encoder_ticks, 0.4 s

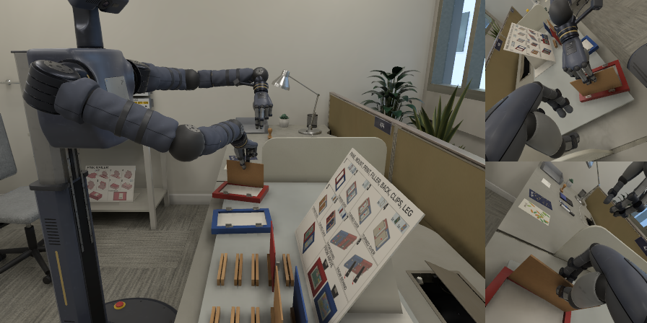R joints 64 -8 -88 71 59 -37 3, 460 283 138, 8 21 -97, 21 95 22, 0, tips 15 38 125, 24 53 126, 7 53 126, -10 43 56, -22 42 51. L joints 72 71 -68 72 119 -87 -80, 503 444 266, 0 0 -100, -16 99 0, 32, tips 15 -23 124, 24 -70 125, 7 -71 126, -10 -40 66, -21 -39 59. Torso joints 726. Base. Camera 600 -990 541, -11 95 -29, 99 11 -1
2771,1957,1046,2852,2719,1628,2085,0,15,38,125,24,53,126,7,53,126,-10,43,56,-22,42,51,2869,2855,1278,2870,3407,1057,1133,32,15,-23,124,24,-70,125,7,-71,126,-10,-40,66,-21,-39,59,726,0,0,2048

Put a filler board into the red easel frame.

2770,1963,1046,2859,2719,1625,2086,10,15,30,124,24,63,125,8,63,125,-10,43,57,-21,41,52,2869,2855,1278,2871,3407,1057,1134,32,15,-23,124,24,-70,125,7,-71,126,-10,-40,66,-21,-39,59,726,0,0,2048
